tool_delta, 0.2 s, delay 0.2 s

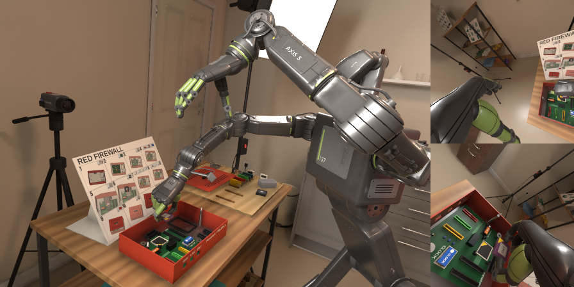R -117 471 779, -14 99 8, -50 0 -87, 19, tips 17 23 106, 17 70 108, 6 44 65, -10 42 58, -22 41 53. L -14 90 616, 0 100 0, 97 0 23, 96, tips 15 12 123, 21 -106 124, 4 -106 125, -13 -107 122, -28 -104 102. Base. Camera 568, 3 25 97, 99 -11 0

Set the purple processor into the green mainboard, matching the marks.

R505518564500499503485t500502499i500496499m500500500r500500500l500500500 L500500500 B500500500
